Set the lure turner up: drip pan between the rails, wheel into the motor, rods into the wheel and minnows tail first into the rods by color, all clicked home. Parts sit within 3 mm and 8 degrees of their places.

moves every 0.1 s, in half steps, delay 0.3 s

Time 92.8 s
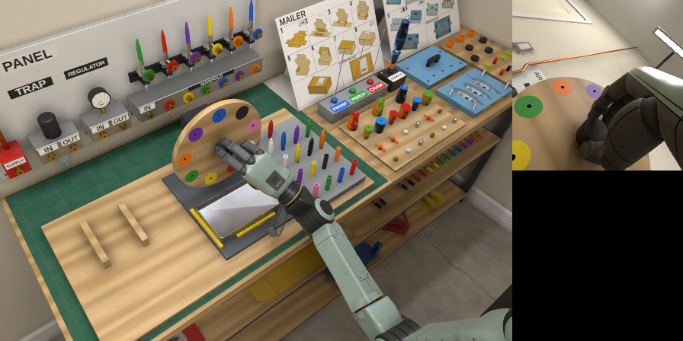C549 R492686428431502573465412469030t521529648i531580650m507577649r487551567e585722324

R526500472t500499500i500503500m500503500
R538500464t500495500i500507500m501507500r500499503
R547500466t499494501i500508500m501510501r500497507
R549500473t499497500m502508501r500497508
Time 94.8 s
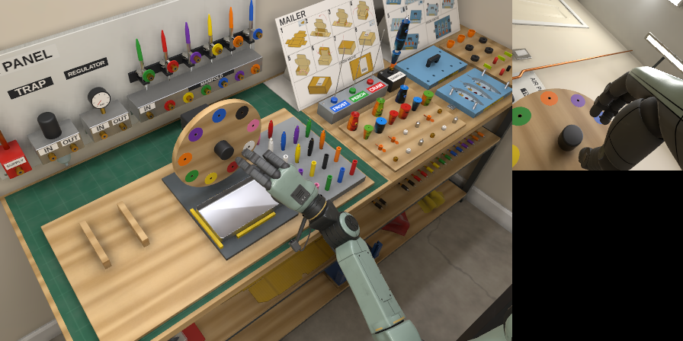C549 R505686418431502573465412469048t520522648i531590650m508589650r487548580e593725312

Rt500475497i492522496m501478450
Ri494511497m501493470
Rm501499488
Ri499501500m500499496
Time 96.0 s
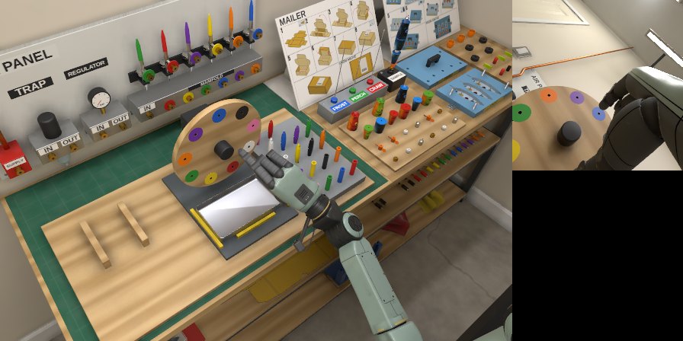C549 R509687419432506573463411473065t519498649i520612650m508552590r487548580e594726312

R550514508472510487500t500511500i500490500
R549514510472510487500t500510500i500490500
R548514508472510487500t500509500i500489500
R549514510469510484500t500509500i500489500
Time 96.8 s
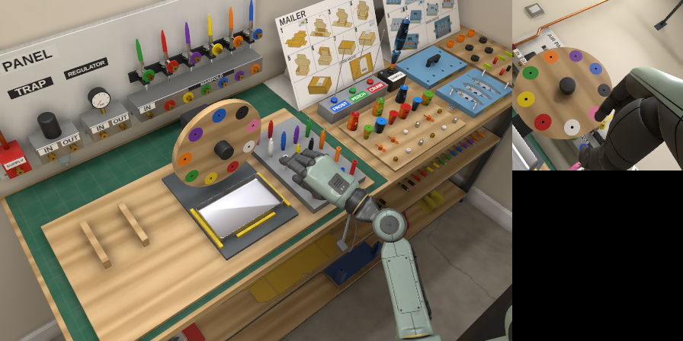C549 R532695423447548570445418514026t519524649i520586650m508552590r487548580e599727305

R534506510453516479500t500501500i500498500m500501500r500500501
R524500509451516477500t500505499i500496499m501500500r499500500
R518500510452516476500t500496501i499508501m500500502r500500501
R514502509451518475500t500498501i499505501
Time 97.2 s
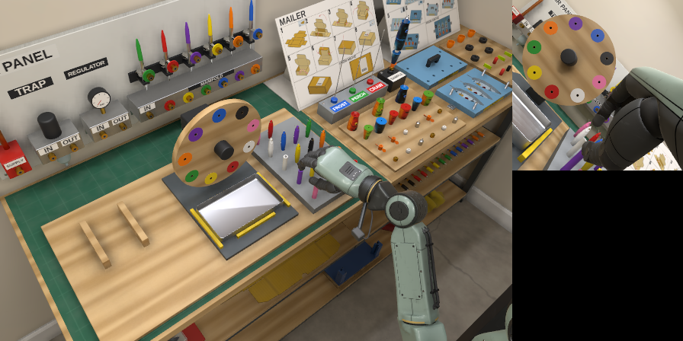C549 R543699424463574556437435543009t520534647i521572648m508552588r487548579e599726312

R509504508450518476500
R505512504454514477500
R503520503463512482500
R502522501478508489500
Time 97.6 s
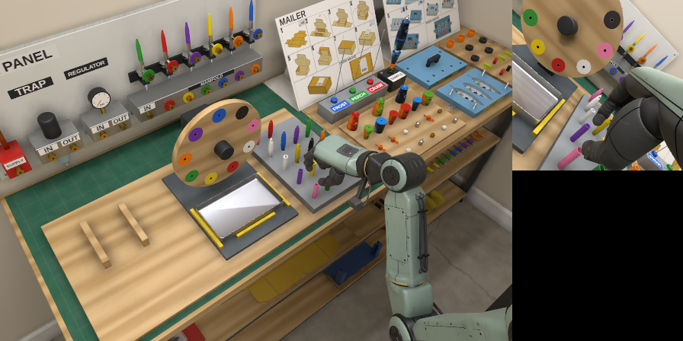C549 R547700425483595528436468570015t520532648i520580650m508553590r487548580e594720332

R502516501490502494500
R500508500
hold
hold
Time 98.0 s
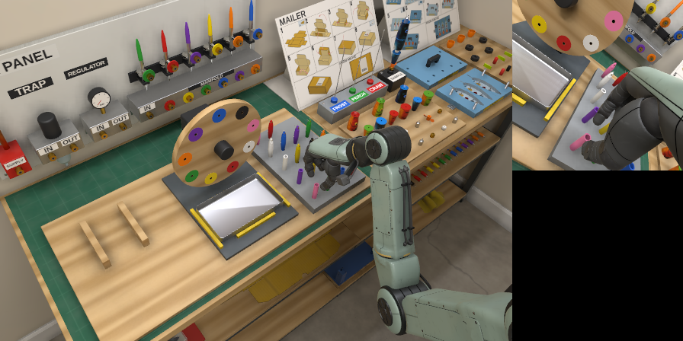C549 R549705425496600506440493580015t519532649i520580650m508553590r487548580e588714344

hold
R501514498t500504500i500497500
R503530500t500506500i501494500
R503532500t500506500i501494500
R500524500t500505500i501494500
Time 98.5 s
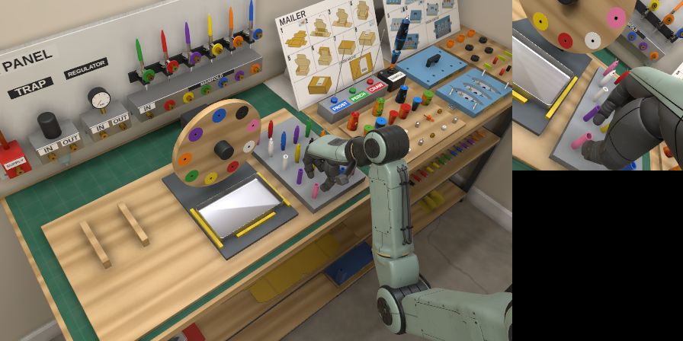C549 R549706425496600505440494579015t519532649i520580650m508553590r487548580e588713345

R500514500t500504500i501494500
Rt500504500i501494500
R500500500502502501500t500505500i501494500
Rt500501499i500498499
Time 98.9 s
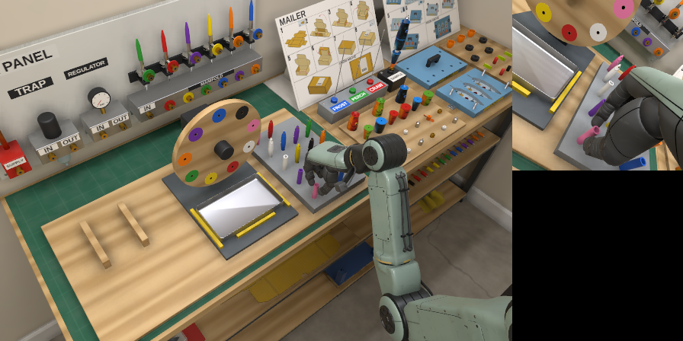C549 R549712425496600505439494579005t520538649i521574650m508553590r487548580e589716341

R498500499500500500500t500505498i500494498m500500498r500500499
Rt501509497i501491497m500499496r500500496
R500492500t501511497i502490497
R500482500504498501500i502490497m500500496r500500496
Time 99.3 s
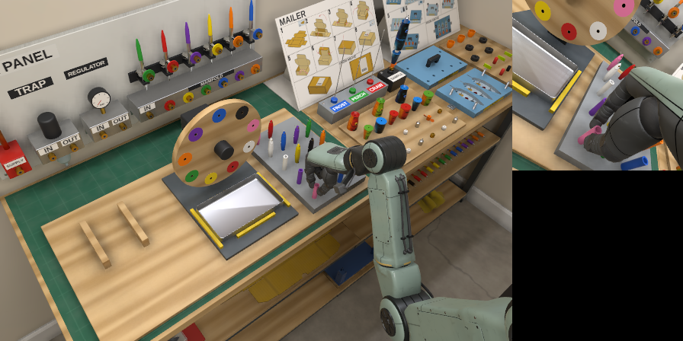C549 R549712425496600506440493580001t520541649i522570651m508553590r487548580e589716340

R500468497515494504500m500500496r500500497
R500460497525490508500m500500496r500500497
R497466497536486509500m500500496r500501497
R495474496548482511500
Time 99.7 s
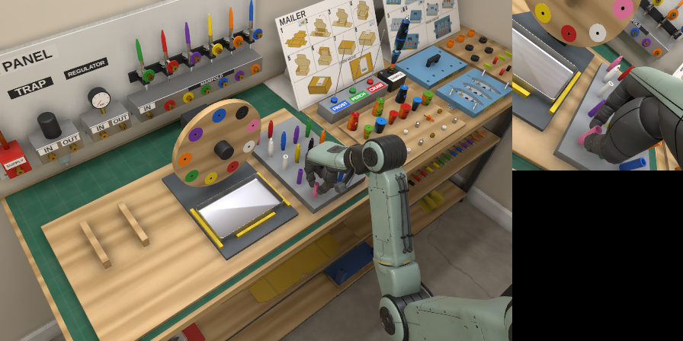C549 R549710425496600507440492579000t520542648i522569650m508552586r487548575e589716340

R493482496554478514500m500500496r500501497
R490488497555478515500
R486490498555478515500m500501497r500501497
R480488502554478514500
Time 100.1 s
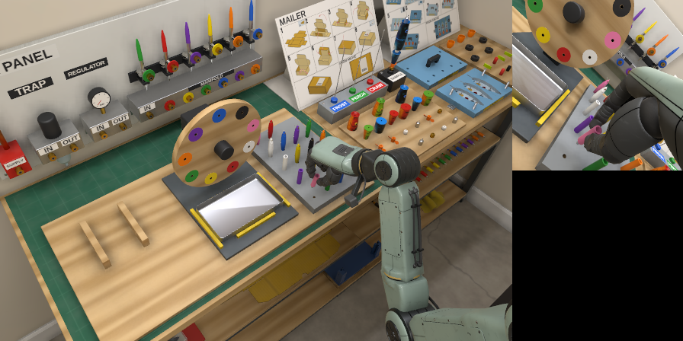C549 R548703425487594532433468567000t520542648i522568650m508552580r487549572e593720332

R476484504551480514500
R471482504547482513500m500501499r500501499
R468480504544484513500
R463476503542484512500
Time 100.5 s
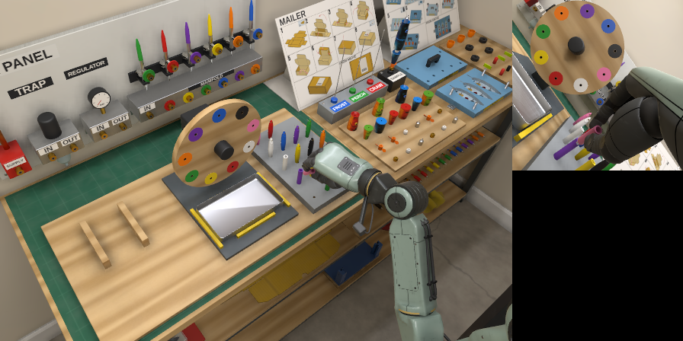C549 R544698426470572563429439536000t520542648i522568650m508553577r487550568e598725315

R462476505538484511500
R462476505536484509500
R464478506536486509500
R464480506536486509500
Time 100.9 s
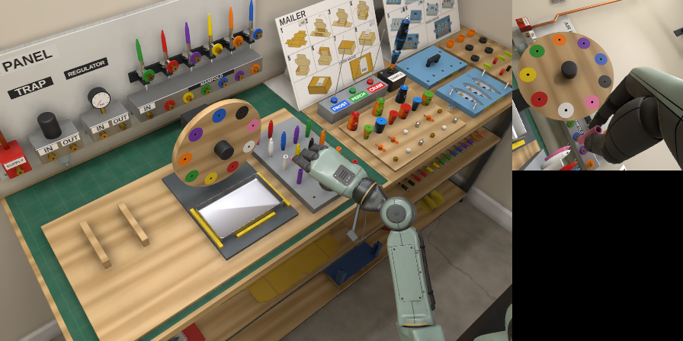C549 R536692428455544578433426503001t520542648i522568650m508554576r487551567e599726310

R463480510536486509500
R460482516534486510500
R461484522530488507500
R468488523523492506500
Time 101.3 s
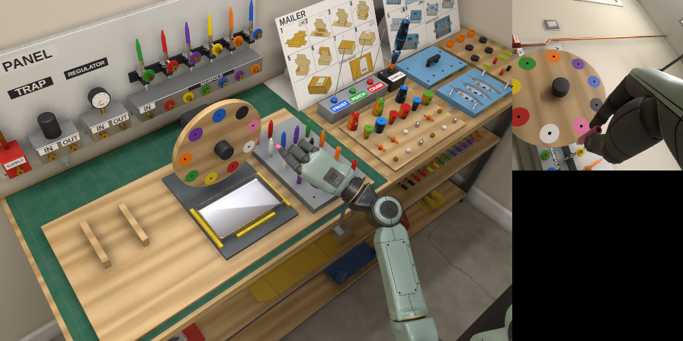C549 R527686429444519581439424476001t520542648i522568650m508554576r487551567e597725314

R477492518513494503500
R489496509
hold
hold
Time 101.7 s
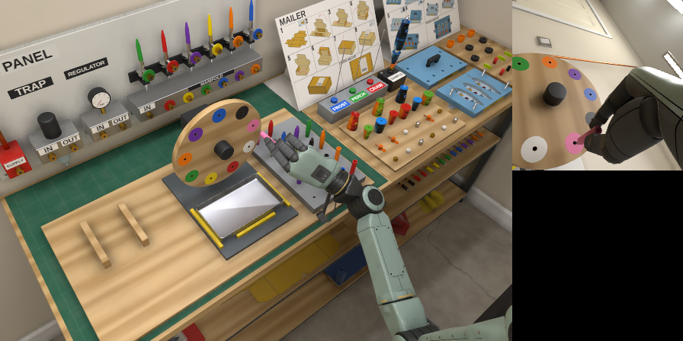C549 R519682433437497578447429454001t520542648i522568650m508554576r487551567e594723324

hold
hold
R499500502502500501500
R496502505
R495502506502498501500
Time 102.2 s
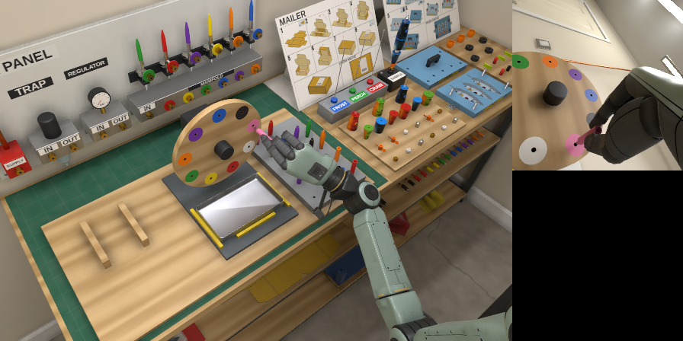C549 R517682435436495577448429452001t520542648i522568650m508554576r487551567e593722327

R495500509
R495500509
R494500508
hold
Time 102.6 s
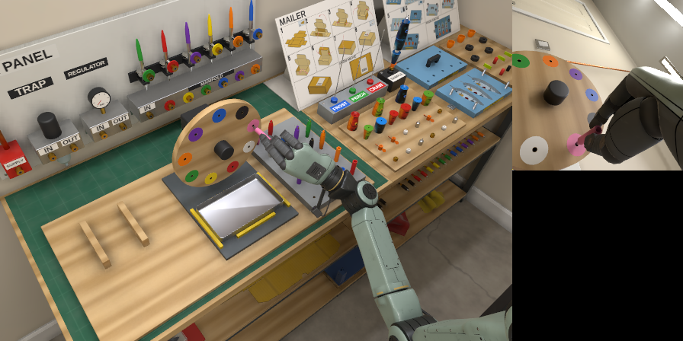C549 R516682436435494576449429451001t520542648i522568650m508554576r487551567e593721328

hold
hold
R499500504t503516495i502484494r500500501
R496500507t503522492i503479491
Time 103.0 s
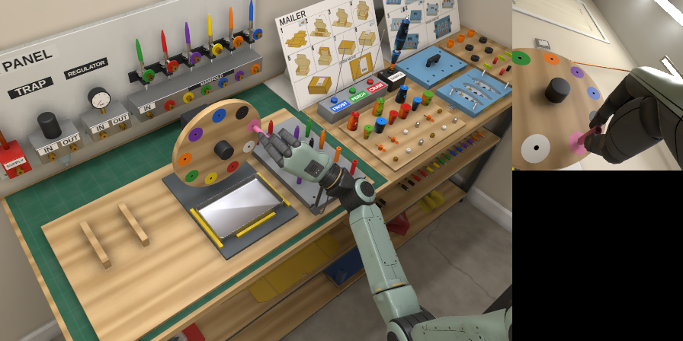C549 R515682437435494576449429451001t520542648i522568650m508554576r487551567e592721329

R495500509
R495500509t503522492i504479491r500500499
R491502514
R489502517
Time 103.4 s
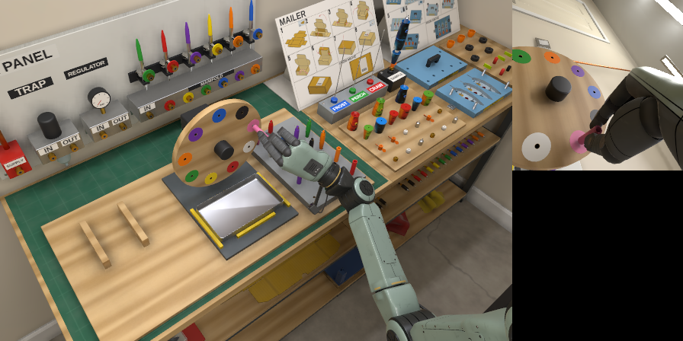C549 R515682438435494576449429451000t520542648i522568650m508554576r487551568e592720330

R489502517
hold
R492502509
R497502503
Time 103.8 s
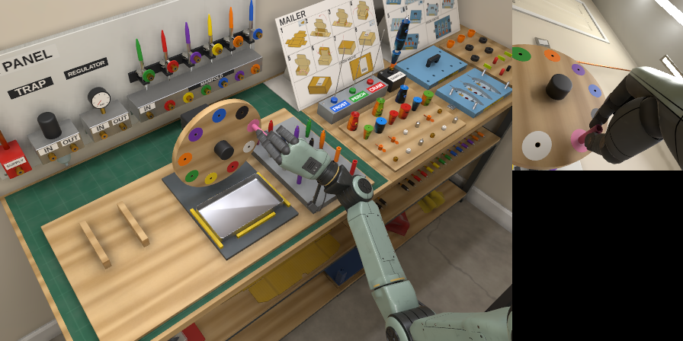C549 R514682439435494576449429451000t520543648i522568650m508554576r487551567e591720332

R501502498
R502500494
R504500493
hold
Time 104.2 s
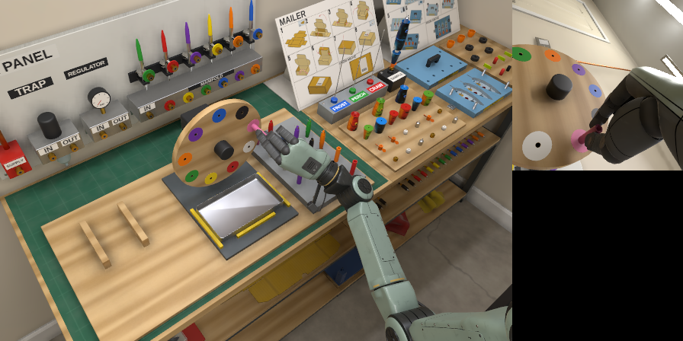C549 R514682439435494576449429451000t520543648i522569650m508554576r487551567e591720332

hold
R503500497t501511497i501488496
R501500498t500501500i500499500
R505500494t500499500i500501500
R514500486497502500500
R530502476490504497500t500500499i500500499
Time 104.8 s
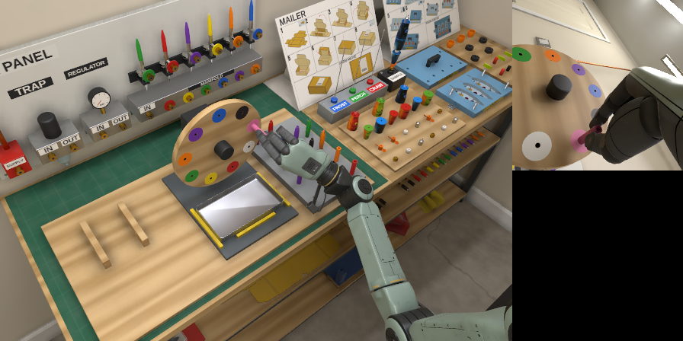C549 R514682439435494576449429451000t520543648i522569650m508554576r487551567e592720331

R544506469483508496500t500499500i500500499
R551512473474510494500t500495500i500502499m500500501r500500501
R552512481468512492500t500491501i499508500m500501504r500498506
R550514490464514491500i498508500m500498508r500497508
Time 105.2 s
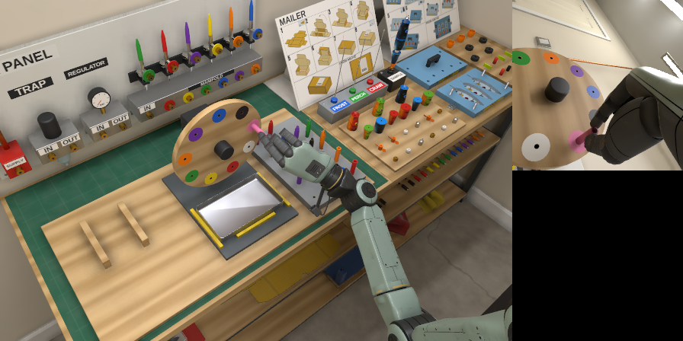C549 R517682436436497577447428454003t520542648i522573651m508554576r487551567e593722327

R546516494464514491500t500495500m500499505r500497508
R547516500464514491500i499502500m500499507r500499506
R548518501462516492500t500499500m500500506r500500504
R548518501461516491500m500499504
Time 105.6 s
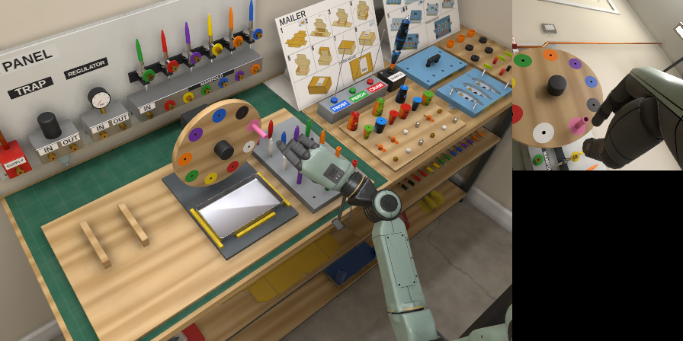C549 R529686432444520581439424477013t520534649i521578650m508554580r487549573e597725316

R546520502459516489500m500500502
R547520503458518488500m500500502r500500501
R544518503452520486500
R540514505446520486500
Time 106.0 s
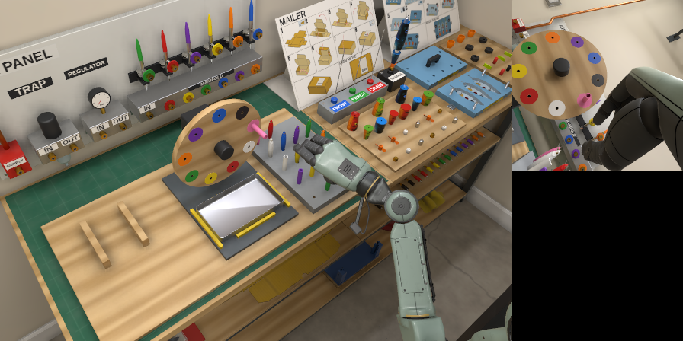C549 R540691432456546577433426506015t519532649i520580650m508552588r487548579e599725314

R535510505443522487500
R526506506445524485500
R520506507445522485500
R516510506445520485500
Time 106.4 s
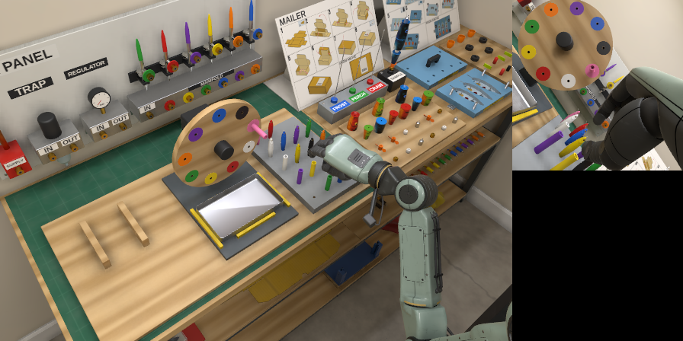C549 R551696432471575560430441540015t519532649i520580650m508552590r487548580e599724322

R512518505449520486500
R509526505458516488500
R505524504472510493500
R502518501485504496500
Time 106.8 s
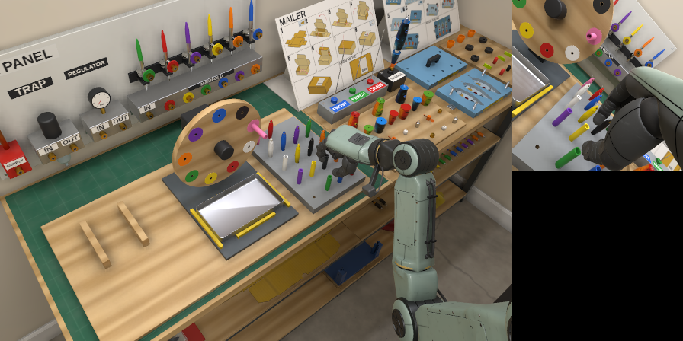C549 R557699432488595527434472570015t519532649i520580650m508552590r487548580e595716341

R501512498
hold
hold
R499516502501502498500
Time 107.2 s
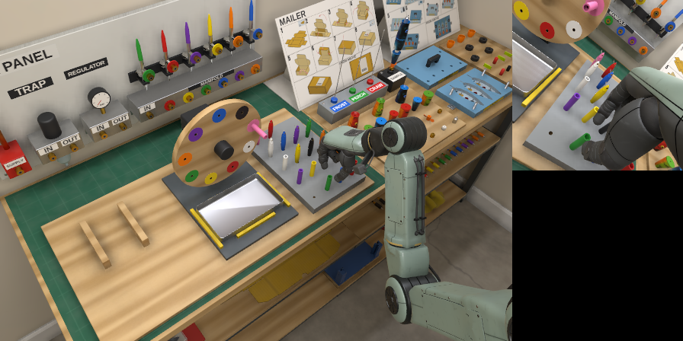C549 R558705432495600505440493579015t519532649i520580650m508552590r487548580e593711349

R500530503t500504500i500496500
R500532500t500505500
R500524500t500505500i500495500
R501514498t500504500i501495500
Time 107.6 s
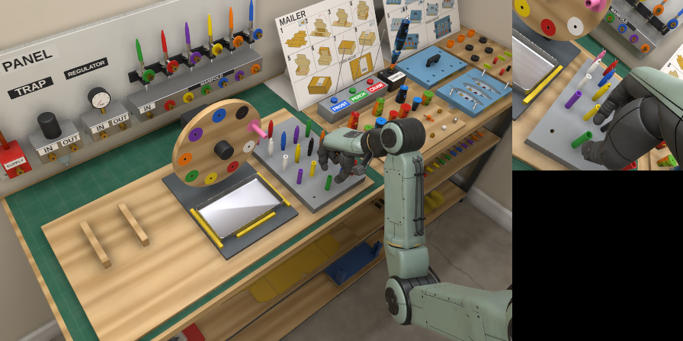C549 R558707432496600505440493580015t519532649i520580650m508552590r487548580e593712348

Rt500504500i501495500
R500500500t500504500i501495500
Rt500504500i500495500
Rt500504500i500495500
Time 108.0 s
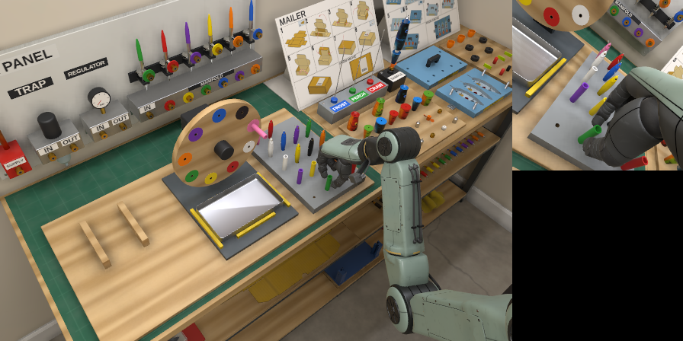C549 R558712432496600505440494580007t520537649i521575650m508552590r487548580e593714344

R500498500t500501499i500498499
R498492499502500501500t500505498i501495498m500500498r500500498
R497484497504498501500t501509497i502492497m500499496r500500496
R486472491513490497500t501510497i502491497
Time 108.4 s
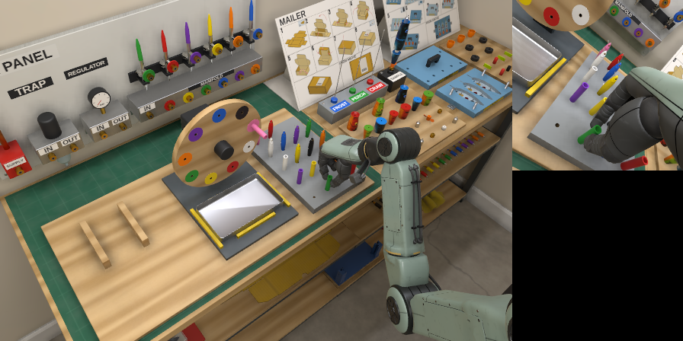C549 R558712432496600506440493580001t520541649i521570651m508552590r487548580e593714344

R473464485522482495500i501491497m500500496r500500496
R460472477532474493500m500500496r500500497
R451484472542468491500m500500496r500500497
R445492469546466492500m500500496r500501497
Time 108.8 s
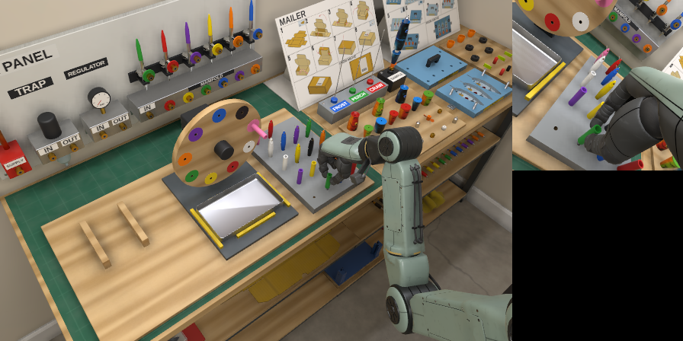C549 R557709431496599510438490578000t520542648i522569650m508552586r487548576e593714344

R440498468548464493500
R439502467549464491500m500500496r500501497
R438504469549464491500
R432502466546462492500m500501497r500501497
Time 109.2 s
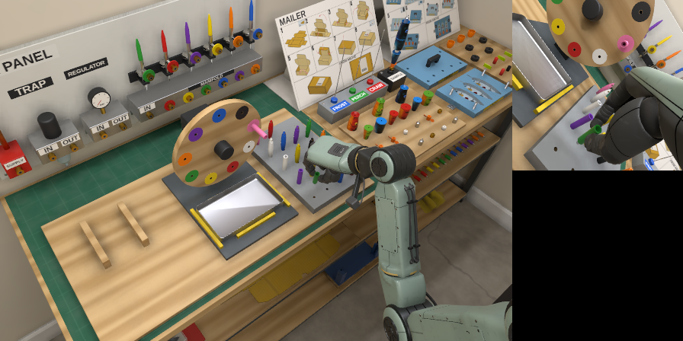C549 R547704427497592538421474556000t520542648i522569650m508552581r487549572e591719334

R428502468546462492500
R423500467549464491500
R420500467549464491500m500501499r500502499
R419500466548464493500
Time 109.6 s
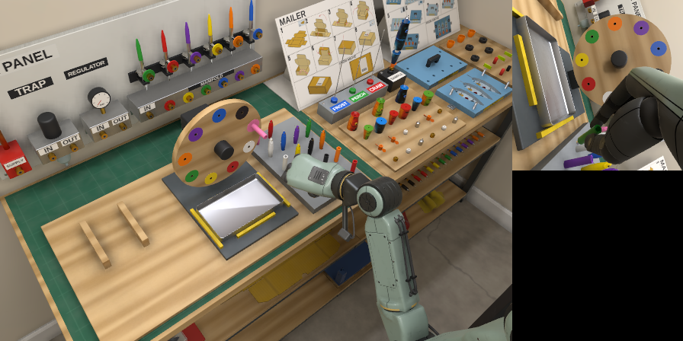C549 R532703421488573567408466520000t520542648i522569650m508552577r487550569e592724319

R419498466546462492500
R422498469546462492500
R425498471546464492500
R424500476545464493500
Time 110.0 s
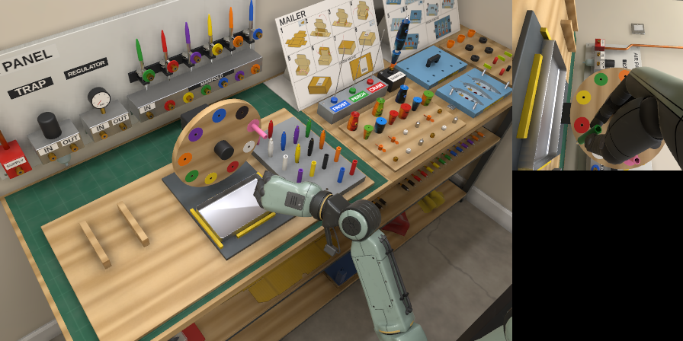C549 R514702414471546584405472483000t520542648i522569650m508554576r487552567e593726310

R424500481543464492500
R428498492538468492500
R436498501531474494500
R454498508521482497500
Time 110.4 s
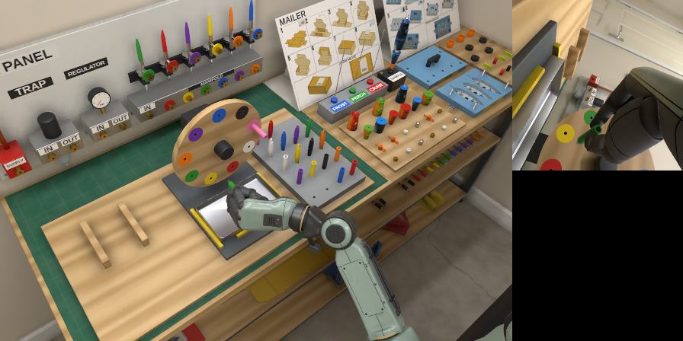C549 R496700407451518585413490452000t520542648i522569650m508554576r487552567e592726310

R474500509510492498500
R489500507504496498500
hold
hold
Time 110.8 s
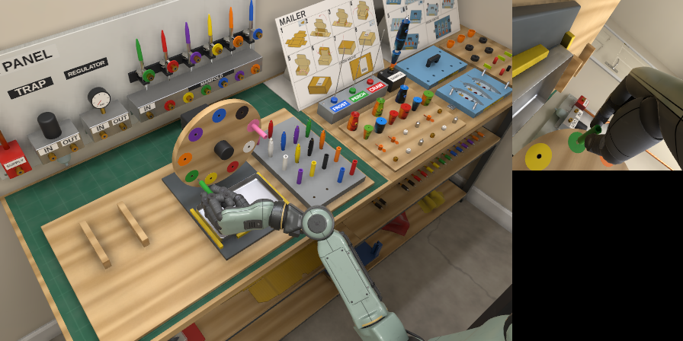C549 R482699407436501577424507436000t520542648i522569650m508554576r487552567e586724317

R500500500
hold
hold
R501496498498496499500
R500494500498494499500
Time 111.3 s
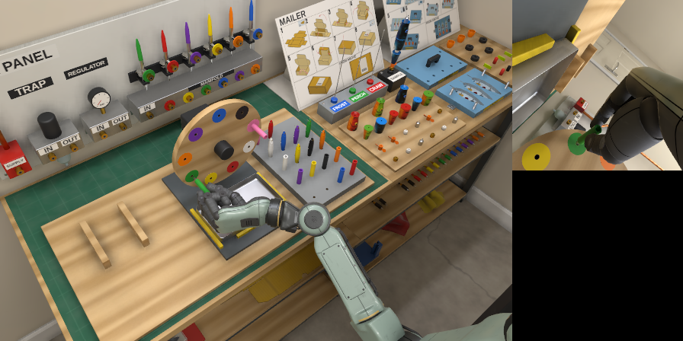C549 R480699407434500576425509435000t520542648i522569650m508554576r487552567e585723318

R498496506498496499500
R494500508
R492500509
R494500508
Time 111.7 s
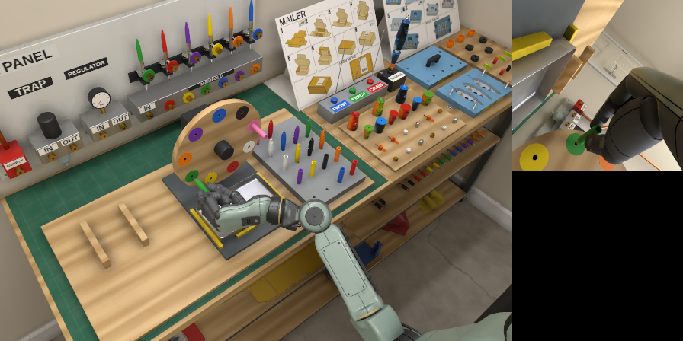C549 R480698407433501574427509433000t520542648i522569650m508554576r487552567e585723319

hold
hold
R499498502
R495498506t501514496i502486495m500500501r500499501
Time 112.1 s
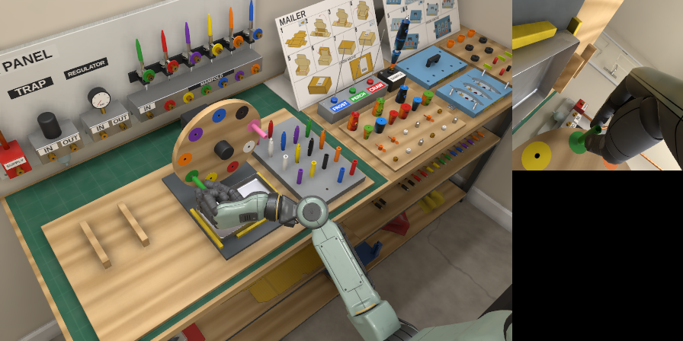C549 R479698409432502574427509432000t520542648i522569650m508554576r487552567e584722322

R494500508t502520493i503480492
R494500508
R491498514t503520493i504480492m500500499
R489498517r500501499
R490500518
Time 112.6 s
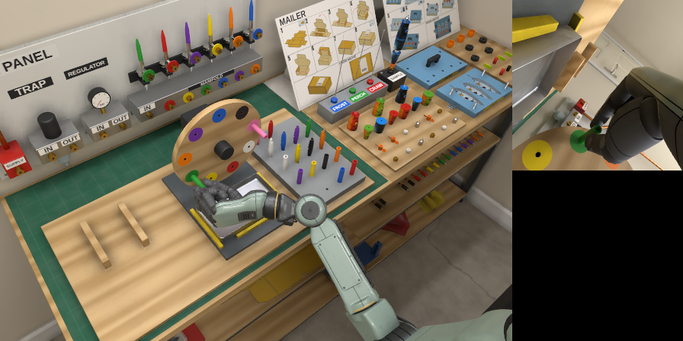C549 R478698410432502574427509432000t519543648i522569650m508554577r487551568e583722323

R492502516
R495502509
R500502503
R503502497
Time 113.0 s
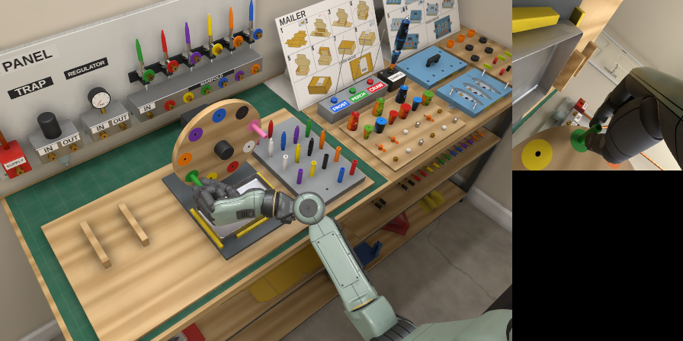C549 R477698411432502573427509432000t520544648i523569650m508554576r487552567e582721324

R505502494
hold
hold
R503500497t502515495i501484494
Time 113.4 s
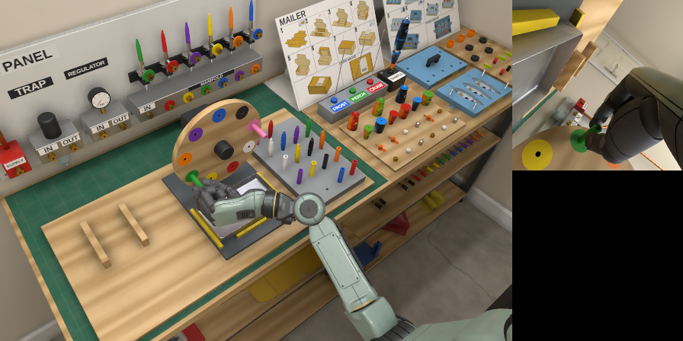C549 R477698411432502574427509432000t520543648i523569650m508554576r487552567e582721323

R501500498t500505498i500495498
R507498495t500499500i501500500
R516494487497502500500i501501500
R535490480490508502500t500499500
R556488479481516505500i500499499
R575492492468524507500t500497500i500498499
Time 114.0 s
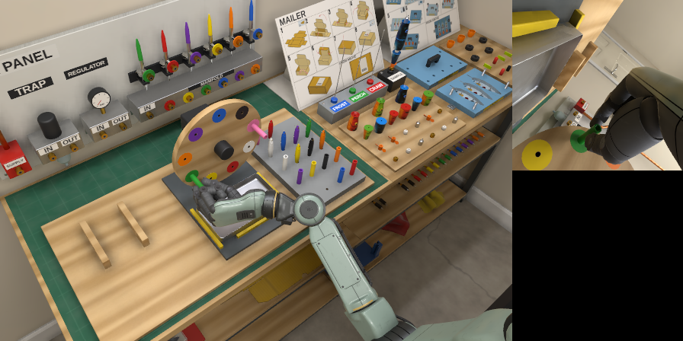C549 R478698411432502574427509432001t519542648i523571650m508554576r487552567e583722323

R582496508458532507500t500493501i499505500m500499504r500498504
R583500522454536508500t500491500i498508500m500499507r500497507
R584502531451538509500t500493500i498507500m500500507r500497508
R587504536451538509500t500496500i498504500m500500507r500499507
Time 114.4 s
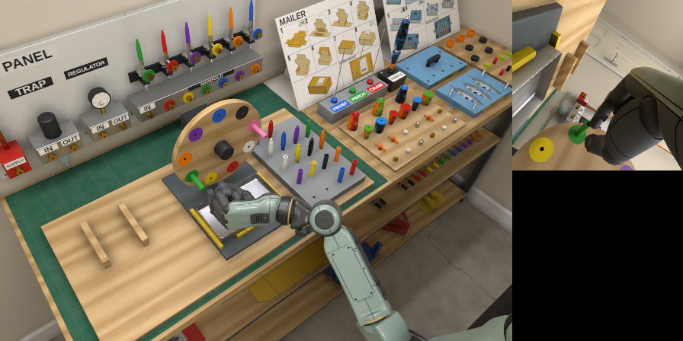C549 R489697407441511580420497441002t519541648i523572650m508554576r487552567e588724316

R589502540452538507500m499500506r500500505
R590502542452538507500m500499504r500500503
R591502544451540509500m500500503r500500502
R591502544451540509500m500500502
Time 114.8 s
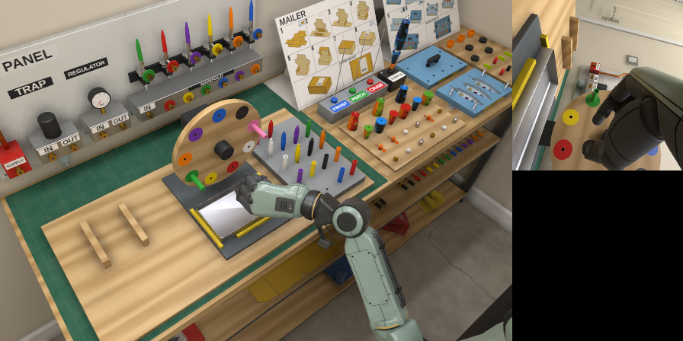C549 R509698414462539584408475470015t519533648i521580650m508553584r487549576e592725313

R589500546451538506500
R588498545451538506500
R583496544451538506500
R580494541452538507500
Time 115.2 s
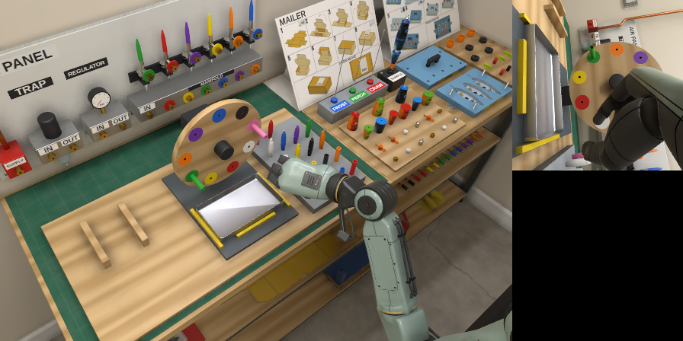C549 R529700423481566572407465508016t519532648i520581650m508552589r487549579e592724320

R578494541452538507500
R574498539451538506500
R570502535452536507500
R558512530459532505500
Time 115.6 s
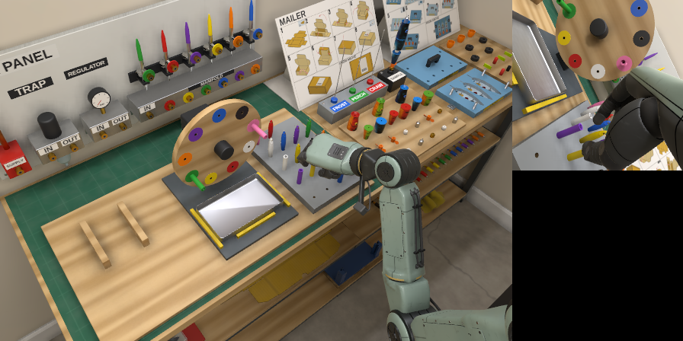C549 R548700431493588547416470545016t519532648i520581650m508552589r487549580e593718335

R546520523468524504500
R528520513482516503500
R513516506492508501500
hold
